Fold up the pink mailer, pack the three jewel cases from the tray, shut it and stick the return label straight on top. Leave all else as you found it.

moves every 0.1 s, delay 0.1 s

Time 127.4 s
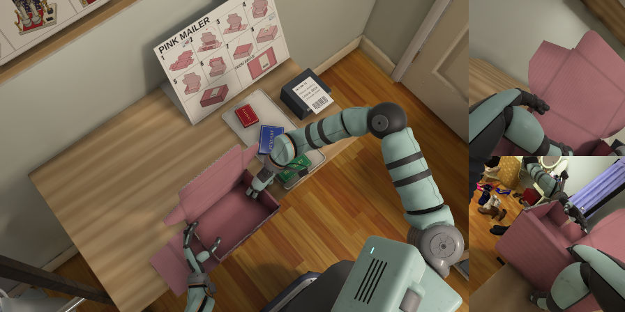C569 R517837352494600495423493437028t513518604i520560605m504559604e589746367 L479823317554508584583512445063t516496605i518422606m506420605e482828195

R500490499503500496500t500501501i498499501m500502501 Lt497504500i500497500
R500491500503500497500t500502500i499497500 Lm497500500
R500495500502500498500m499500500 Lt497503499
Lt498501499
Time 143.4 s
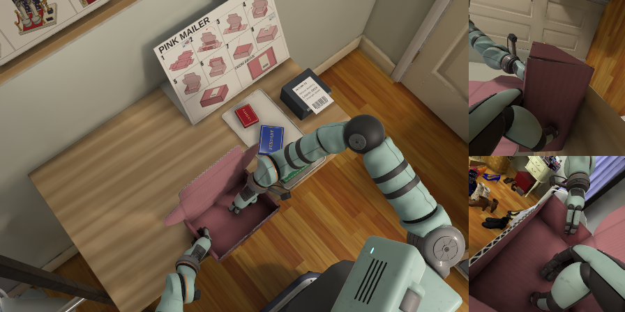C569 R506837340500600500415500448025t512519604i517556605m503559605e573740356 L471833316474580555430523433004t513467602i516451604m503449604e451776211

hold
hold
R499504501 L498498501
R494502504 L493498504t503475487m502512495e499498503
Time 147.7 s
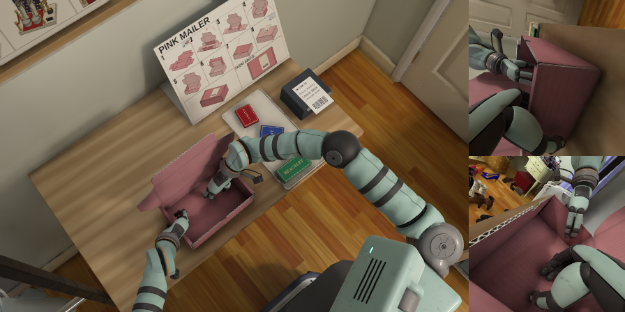C569 R487837351500600500417500445026t513520604i517558605m503559605e562751351 L454831327463583541431505428028t513481605i518441606m504440605e450772224

R506449499500504500500t500475500i500523501m500522502e511465496 L508461488486503486500e500488502
R509453501500504500500t500474498i500523499m500525500 L507466487487500485500e501486502
R516465509500506500500i500517497m500518498 L503476485488495483500
R524477518500509500500e523480507 L500483485489491482500
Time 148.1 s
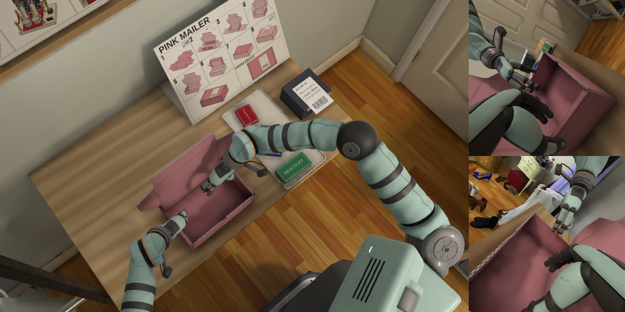C569 R489816352500600501413500450076t513495605i517583606m503583607e568737350 L456816321483595524431506428032t513483605i518439606m504439605e450764224

R532489526500512499500e529488514 L499489485490489483500
R537495532499513499500e531491515 L498489487491489484500
R539498534499514500500 L500492492494493490500
R539499533500514500500
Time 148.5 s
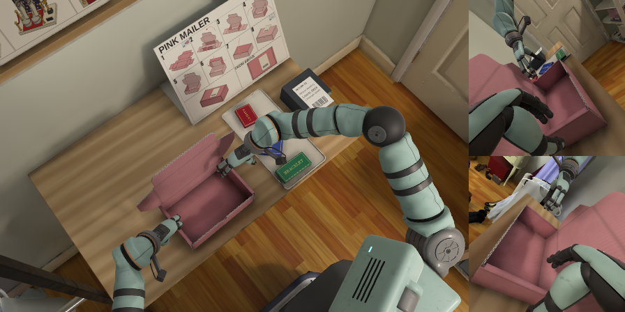C569 R503812364500600500405500468080t512490603i517589604m503589605e581729355 L456812314505599509445510417032t513483605i518439606m504439605e450761221

R538500533501514500500e529498512 L501499499
R535504534500514499500e525503512
R530511535500515499500
R525518535500515500500
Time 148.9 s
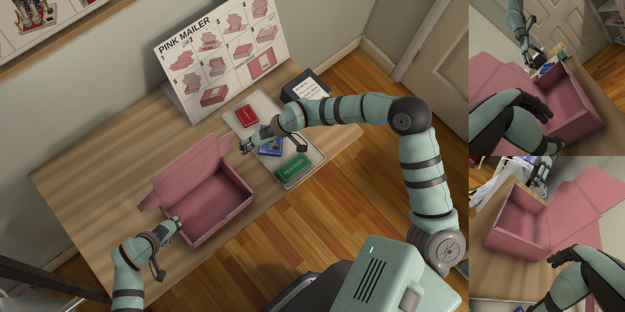C569 R519814379500600500401500490080t512490603i517589604m503590605e595727360 L456812314506599508445510417032t513483605i518439606m504439605e450761221

R520524536500515500500
R515526533501514499500
R509516520501508500500
R504504506
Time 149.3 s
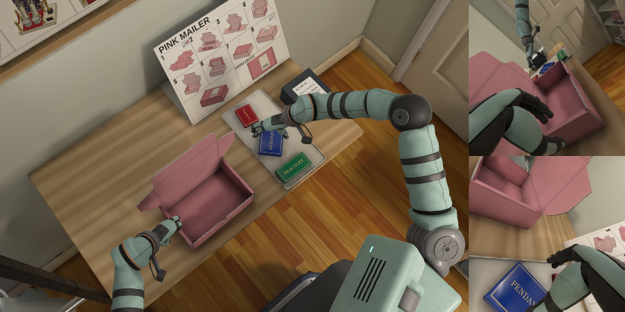C569 R527825394500600500401500511080t512490603i517589604m503590605e599733365 L456812314506600508445510417032t513483605i518439606m504439605e450761221

hold
hold
hold
hold
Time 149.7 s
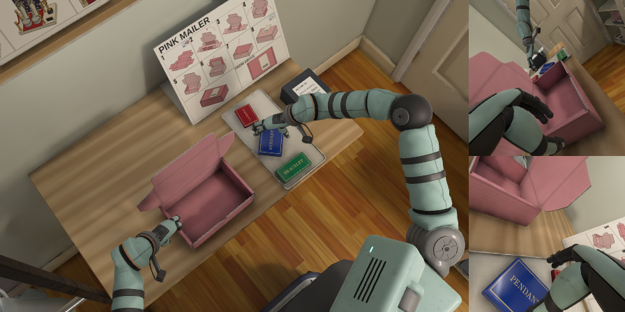C569 R527825395500600500401500511080t512490603i517589604m503590605e600734366 L456812314506599508445510417032t513483605i518439606m504439605e450761221

R500499499
hold
hold
R501498499
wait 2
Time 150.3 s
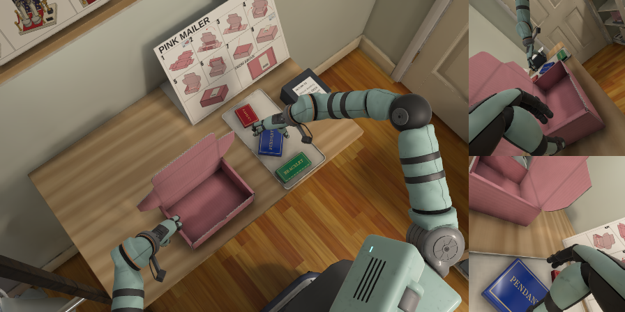C569 R527825395500600500401500511080t512490603i517589604m503590605e599734366 L456812314506599508445510417032t513483605i518439606m504439605e450761221

R503509500500501500500
R504519501
R503519501
R502515500
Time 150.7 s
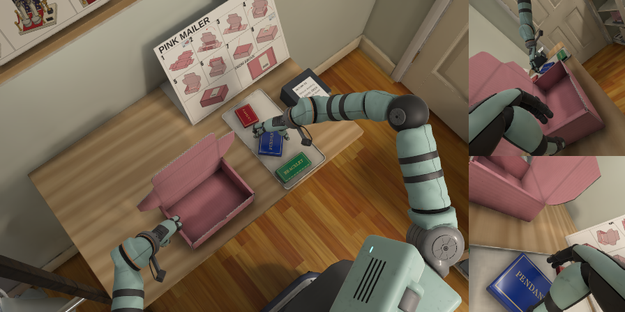C569 R527831395500600500401500512080t512490603i517589604m503590605e599737367 L456812314506599508445510417032t513483605i518439606m504439605e450761221

R502512500
R502509499
R501505499
R501501499500500500500
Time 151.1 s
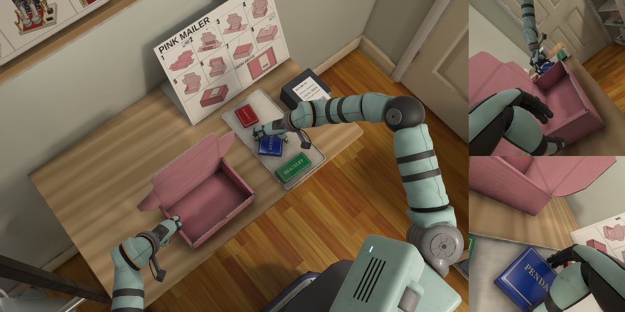C569 R528836395500600500401500512080t512490603i517589604m503590605e599742369 L456812314506599508445510417032t513483605i518439606m504439605e450761221

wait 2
Rt500502501i500497501m500497500
Rt500504501i500495501m500494500
R501498500t500504501
Rt500505501i500495500m500494500
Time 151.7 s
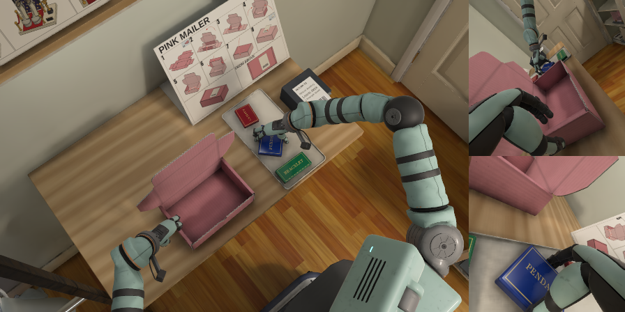C569 R528837395500600500401500512080t512491604i517586605m503587605e599743369 L456812314506599508445510417032t513483605i518439606m504439605e450761221

Ri500495500m500494501
Rt500498500m500494500
Rt500502501i500498500m500499500
Rt500511503i500495501m500498500
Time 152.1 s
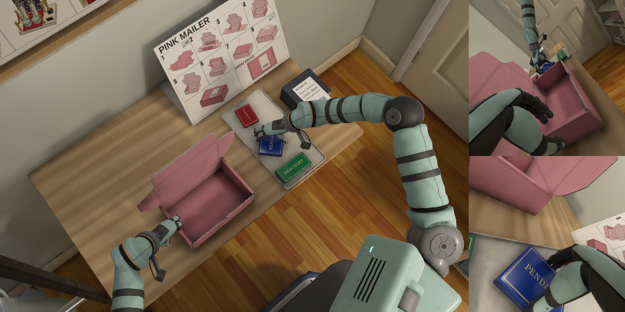C569 R528837395500600500401500512076t513492604i517580605m503580605e599743369 L456812314506599508445510417032t513483605i518439606m504439605e450761221

Rt500520503i500491501m500496500
Rt500520503i500489502m500494500
R501497499t500519502i500487501m500492500
R501487499i500486501
R501475499 L501498499
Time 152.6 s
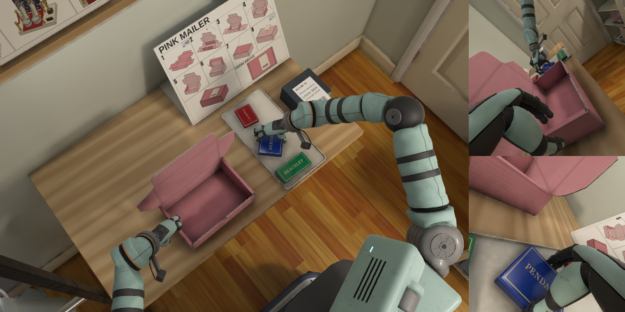C569 R528836395500600500401500512071t512497605i518581606m503581605e599742369 L456812314506599508445510417032t513483605i518439606m504439605e450761221

R500465498
R499459494500498500500
R494463482500491500500e501480490
R488472470500485499500e501489494
